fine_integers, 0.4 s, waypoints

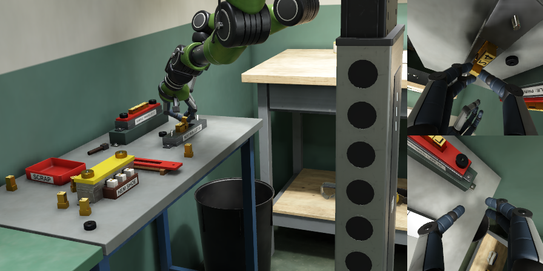R 543 -297 110, 56 -9 -82, 50 -75 43, 37, tips 0 -28 145, 12 27 147, -12 26 146. L 458 -137 65, 5 -56 -83, 94 31 -15, 5, tips 0 13 145, 12 -12 147, -12 -4 146. Base. Camera -311 1343 519, 41 -86 -30, -91 -41 -6
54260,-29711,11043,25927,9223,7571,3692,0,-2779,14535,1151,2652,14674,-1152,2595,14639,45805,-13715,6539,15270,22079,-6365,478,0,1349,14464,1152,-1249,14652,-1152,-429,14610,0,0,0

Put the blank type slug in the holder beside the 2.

54238,-29699,11057,25924,9226,7566,3705,0,-2835,14553,1151,2662,14668,-1151,2575,14642,45994,-13717,5854,15270,22735,-7163,0,0,686,14196,1151,-253,14252,-1152,-309,14582,7,-8,-1
